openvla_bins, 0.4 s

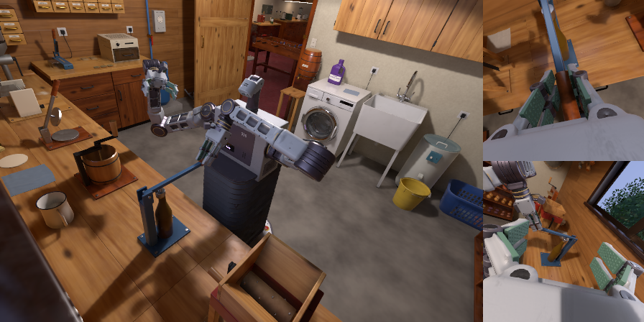R -346 -293 1054, 41 72 -56, -82 1 -58, 112. L -153 -8 1002, -49 87 6, -75 -46 47, 25. Camera 908, 12 -80 -59

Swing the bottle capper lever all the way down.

128 128 128 128 128 128 255 129 120 123 128 128 129 36
